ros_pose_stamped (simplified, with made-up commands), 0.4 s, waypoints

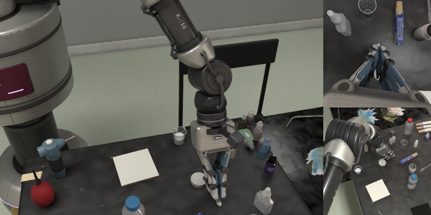R 489 444 686, 42 -2 -91, -5 -100 0, 4. Camera 882 199 1299, -73 22 -65, 28 96 0
pose: {position: {x: 0.4893, y: 0.4444, z: 0.6857}, orientation: {x: 0.976, y: -0.027, z: 0.214, w: 0.005}}
gripper: {position: 0.0040}

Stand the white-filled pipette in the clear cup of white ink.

pose: {position: {x: 0.4893, y: 0.4443, z: 0.6851}, orientation: {x: 0.977, y: -0.027, z: 0.214, w: 0.005}}
gripper: {position: 0.0160}
